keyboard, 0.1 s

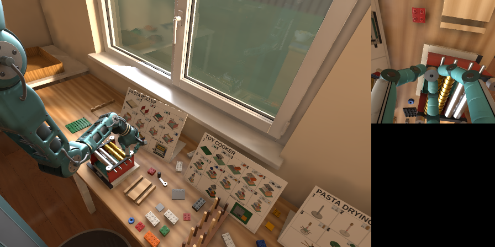R -199 786 673, -1 100 0, -84 -1 -54, 22, tips 0 -23 153, 16 9 153, -15 9 153. Base. Camera 918, 6 64 76, 99 -10 0

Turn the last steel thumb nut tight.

> w1 e12 x18 thumb 0 4 -3 index -5 -2 -3 middle 4 -3 -3
